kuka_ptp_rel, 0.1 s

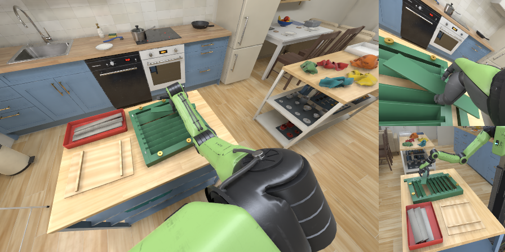R joints 37 14 76 -79 22, 661 -301 97, -1 3 -100, 90 -44 -3, 26, tips 15 19 124, 16 75 125, 6 45 63, -10 43 56. Torso joints 766. Base. Head -35 52. Camera 112 -43 664, 51 -35 -79, -57 -82 0

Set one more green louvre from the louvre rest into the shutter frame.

PTP_REL {A1 2.49, A2 -1.79, A3 -4.40, A4 2.43, A5 -3.33}
GRIP(10.7)
